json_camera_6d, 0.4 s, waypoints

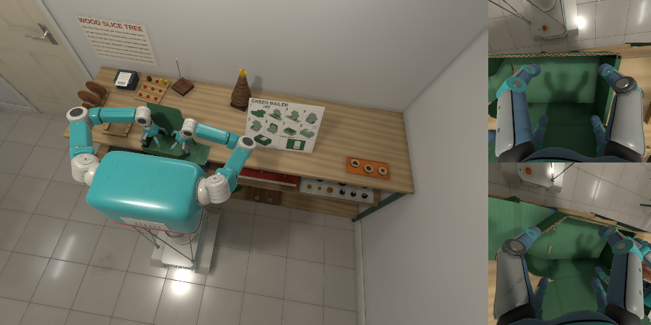R -357 -107 1436, -43 30 85, -65 -76 -5, 110, tips 0 -62 123, 61 0 123, 0 62 123, -61 0 123. L -503 -137 1464, 0 45 89, -87 44 -23, 110, tips 0 62 124, 61 0 123, 0 -62 123, -62 0 123. Base. Camera 2176, 5 -44 -90
{"right": {"position": [-0.357, -0.107, 1.436], "rotation": [-0.634, 0.575, -0.518, -0.646, -0.761, -0.054], "gripper": 0.110, "thumb": [0.000, -0.062, 0.123], "index": [0.061, 0.000, 0.123], "middle": [0.000, 0.062, 0.123], "ring": [-0.061, 0.000, 0.123]}, "left": {"position": [-0.503, -0.137, 1.464], "rotation": [0.495, 0.776, -0.392, -0.869, 0.439, -0.228], "gripper": 0.110, "thumb": [0.000, 0.062, 0.124], "index": [0.061, 0.000, 0.123], "middle": [0.000, -0.062, 0.123], "ring": [-0.062, 0.000, 0.123]}, "base": [0.000, 0.000, 0.000]}

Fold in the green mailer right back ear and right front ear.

{"right": {"position": [-0.297, -0.086, 1.441], "rotation": [-0.394, 0.743, -0.541, -0.582, -0.657, -0.479], "gripper": 0.110, "thumb": [0.000, -0.062, 0.124], "index": [0.062, 0.000, 0.123], "middle": [0.000, 0.062, 0.123], "ring": [-0.062, 0.000, 0.123]}, "left": {"position": [-0.493, -0.132, 1.511], "rotation": [0.524, 0.772, -0.359, -0.851, 0.455, -0.263], "gripper": 0.110, "thumb": [0.000, 0.062, 0.124], "index": [0.062, 0.000, 0.123], "middle": [0.000, -0.062, 0.123], "ring": [-0.061, 0.000, 0.124]}, "base": [0.000, 0.000, 0.000]}
